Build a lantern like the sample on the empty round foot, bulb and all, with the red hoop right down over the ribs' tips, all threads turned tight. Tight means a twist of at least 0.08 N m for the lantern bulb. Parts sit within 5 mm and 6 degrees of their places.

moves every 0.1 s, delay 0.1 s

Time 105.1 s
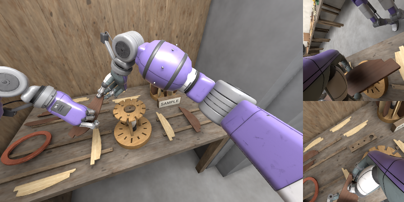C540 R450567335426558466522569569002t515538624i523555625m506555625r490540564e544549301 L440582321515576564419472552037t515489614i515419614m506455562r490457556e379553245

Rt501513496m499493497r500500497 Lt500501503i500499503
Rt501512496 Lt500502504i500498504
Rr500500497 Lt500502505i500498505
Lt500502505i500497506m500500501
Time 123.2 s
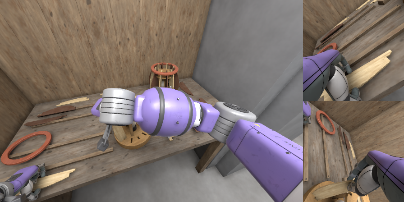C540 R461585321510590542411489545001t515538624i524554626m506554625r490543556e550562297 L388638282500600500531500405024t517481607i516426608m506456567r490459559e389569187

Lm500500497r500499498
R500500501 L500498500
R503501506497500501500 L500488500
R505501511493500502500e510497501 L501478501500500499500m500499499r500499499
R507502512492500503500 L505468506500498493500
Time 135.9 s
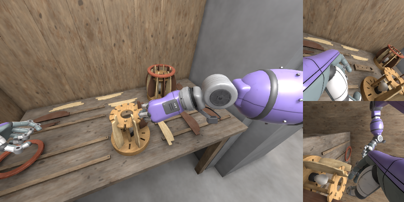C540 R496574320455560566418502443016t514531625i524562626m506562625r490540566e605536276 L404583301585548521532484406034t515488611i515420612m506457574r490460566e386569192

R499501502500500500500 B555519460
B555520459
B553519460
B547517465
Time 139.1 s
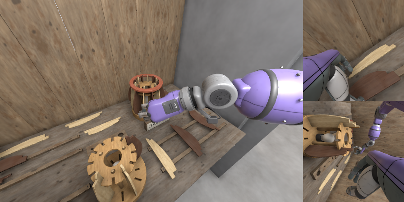C540 R496574320456560566418502443016t514531625i524562626m506562625r490540566e605536276 L331622296501600501554500416045t515494621i515412622m506457574r490460566e376558209

hold
hold
hold
L500509500
L500517500
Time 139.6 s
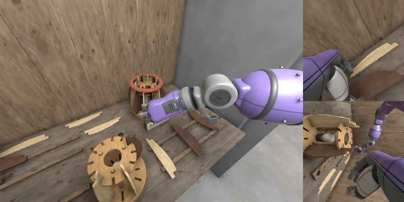C540 R496574320455560566418502443016t514531625i524562626m506562625r490540566e605536277 L331622296500600500554500416045t515494621i515412622m506457574r490460566e376557210

L500521500501500500500
L501523500
L500519500
L500514500t500499499i500503496
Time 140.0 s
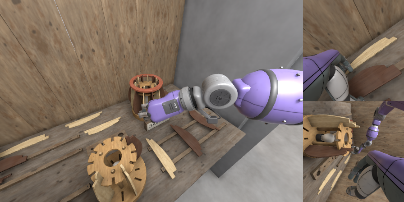C540 R496574320455560566418502443016t514531625i524562626m506562625r490540566e605536277 L331631296500600500554500416045t515494621i515412622m506457574r490460566e377560212

L500512499t500494492i500505493
L500511500t500494491i500504492
L500506500t500495492i500504493
L500502500t500498499i500501500
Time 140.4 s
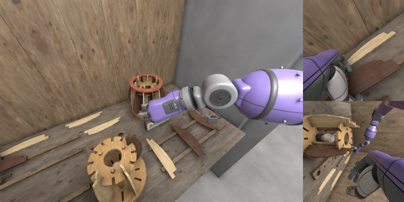C540 R496574320455560566418502443016t514531625i524562626m506562625r490540566e605536277 L331636296500600500554500416038t515489614i515417616m506457574r490460566e378564213

Lt500498503i500504502m500500499r500500499
Lt500495503i501507502m500500497r500500497
Lt500493501i501509500
Lm500500497r500500497
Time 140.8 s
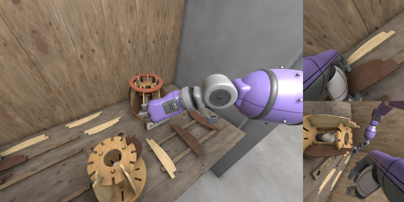C540 R496574320455560566418502443016t514531625i524562626m506562625r490540566e605536277 L331637296500600500554501416036t515489615i515418616m506457573r490460565e378564213

L500497500t500492498i501508498m500500497r500500497
L500494500m500500497
L500492500m500500497r500499497
L500492500
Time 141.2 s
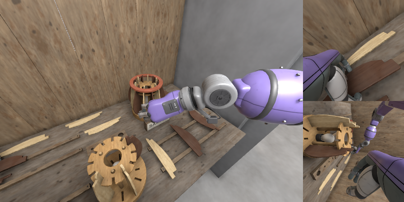C540 R496574320455560566418502443016t514531625i524562626m506562625r490540566e605536277 L331635295500600500554500416036t515488614i515418615m506457569r490460561e378563213

L500494500m500500497r500499497
L500498501
Lm500500497r500499498
hold
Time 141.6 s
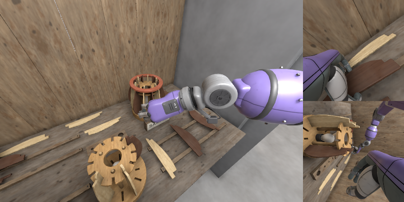C540 R496574320455560566418502443016t514531625i524562626m506562625r490540566e605536277 L331633296500600500554500416036t515488614i515418615m506457566r490458558e377562212

hold
Lt501493500m500499499r500499499
R498499505498503501500t501498500i500502500m500502500 L500493500
R494496514495507503500 L501482501e496486496
R489492524491512505500 L506473507499504505500
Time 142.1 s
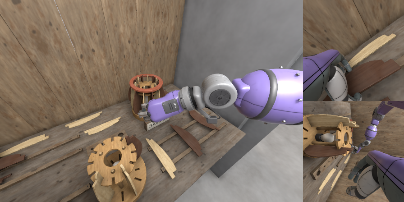C540 R496574320456561566417501444017t515531625i524562626m506562625r490540566e604536277 L331632296500600500554500416036t515488614i515418615m506456563r490457556e377561212

R485488533488518508500 L514470517498509513500
R481483536485520510500 L522471526497513519500
R480475533483520513500 L527473530496515522500
R478469529482519515500 L531474531497516524500
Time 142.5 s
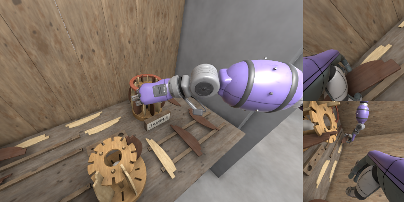C540 R490569333465568564407483467020t515529625i524564626m506564625r490540566e597535284 L336620302482598499543506410036t515488614i515418615m506456563r490457556e375555212

R476465524481517517500 L534474531497516525500
R474463520480514518500e478496515 L535475529497515525500
R471461519478512519500e475494515 L537473529498515526500
R468461517477509518500e470494516 L539472527499514527500
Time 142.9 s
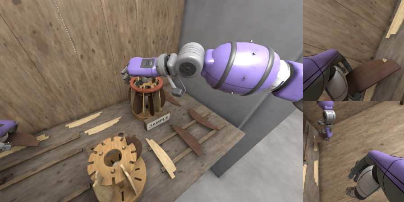C540 R479555344462577551410456500020t515529625i524564626m506564625r490540566e587533291 L349608316447585502517513402036t515488614i515418615m506456563r490457556e374551218

R465462516477508518500e466494516 L542470527500513527500
R462466517476507517500e463495515 L543471526499512527500
R461467518476505516500e458495514 L543470525499511527500
R461470518477504515500 L544471524499511527500
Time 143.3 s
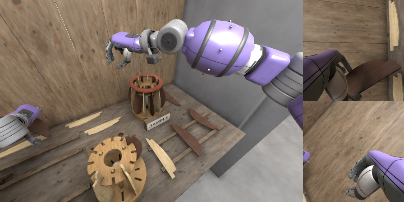C540 R466541349448580531424440526020t515529625i524564626m506564625r490540566e572531298 L364596326422561513494514401036t515488614i515418615m506456563r490457556e377562227

R463474517479504513500 L543471523499511526500
R469480514482503510500 L542471522499510527500
R478486510487502507500 L542472522498510527500t501492499i500507499m500499499
R488493507493502505500 L542473521498510527500
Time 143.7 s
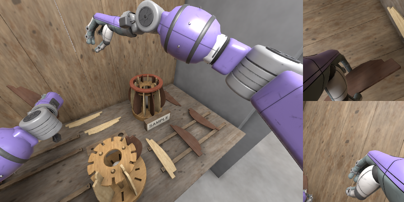C540 R447527356432573505440441554020t515529625i524564626m506564625r490540566e553529302 L385580338406521528472504404036t515488614i515419615m506456563r490457556e385572239

R495496503 L542472521498510528500
L542472521497510528500
L539473521496510527500
L537474521495511527500
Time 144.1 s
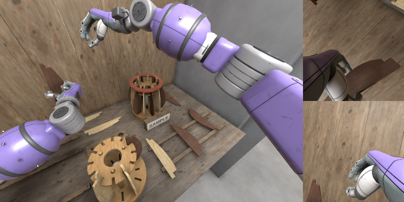C540 R443525358429570502444442559020t515529625i524564626m506564625r490540566e549529302 L401568347409488540462488408037t516488614i515419615m506455562r490457556e391576250

L534475520495511526500
L528480516496509522500e501488515
L521485512497507516500
L512491507498504509500
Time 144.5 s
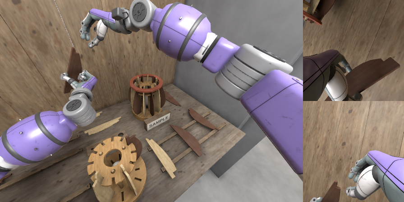C540 R443525358429571502444442558020t515529625i524564626m506564625r490540566e549529302 L420554357430456556457464417037t516488614i515418615m506455562r490457556e394572258

R500500500 L505496503500502504500
L500499501500501501500
L499500500
hold
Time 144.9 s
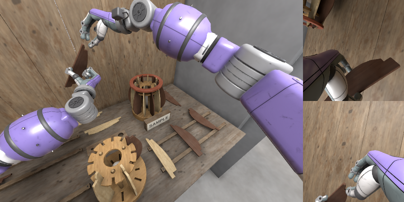C540 R443525358429571502444442558020t515529625i524564626m506564625r490540566e549529302 L423552359436451559458459419037t516488614i515418615m506455562r490457556e394571260

R497503500500499499500
R492509500501497499500
R488513500502497499500
R488514500501498499500
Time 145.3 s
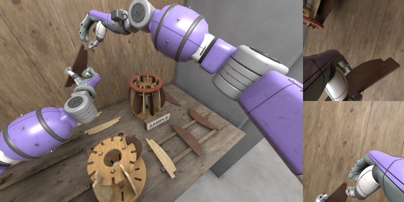C540 R442527358430571501442442557020t515529625i524564626m506564625r490540566e546530303 L423552359436451559457459420037t516488614i515418615m506455562r490457556e394571260

R489513499t500507500i500494500m500495500
R491513499
R493509499t500507500i500494500m500495500
Rt500506500i500493500m500494500
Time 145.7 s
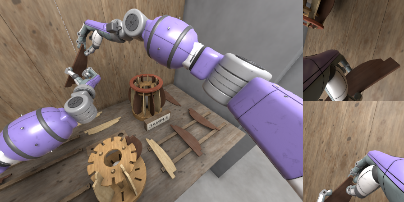C540 R437532358430572500440442555012t515534625i524560626m506560626r490540566e542533302 L423552359436451559457459420037t516488614i515418615m506455562r490457556e394571260

R499501500t500506500i500494500m500495500
Rt500506500i499493500m500494500
Rt500504499i499496499m500499499
Rt500510497i498494498m500497498r500500499
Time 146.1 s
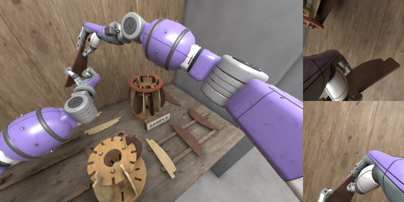C540 R436533358430572500440442555003t515537626i525555627m506555626r490540566e542534302 L423552359436451559457459420037t516488614i515418615m506455562r490457556e394571260

Rt501515494i498493497m499495497r500500497 Lt499496500i500504500
Rt501518493i498491496m499493497 Lt500501500i500501500
Rr500500497 L501500500t500501502i500499502
Rr500500497 Lt500501503i500499503
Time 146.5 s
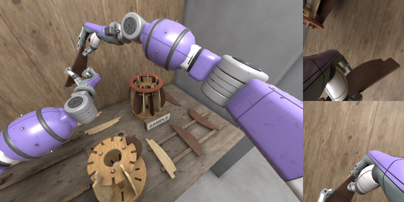C540 R436534358430572500440442555001t515539625i524555626m506555625r490540563e542534302 L423552359436451559457459419038t516489614i515418615m506455562r490457556e394571260

Rm500493496 Lt500502505i500498505
Rr500500497 Lt500503505i500497505
Lt500502505i500497505m500500501
Rt502516494r500501497 Lt500501503i501497503m500501505r500502505
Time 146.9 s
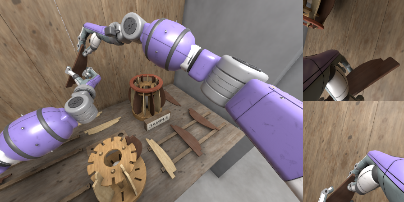C540 R436534358430572500440442555001t515539625i524554626m507555625r490540560e542534302 L423552359436451559457459420043t516492620i514414621m506455562r490457556e394571260

Lt500501501m500501506r500503506
Lt499502500m500500506r500502507
Rr500501498 Lm500500506r500501505
Lm500501505r500500504
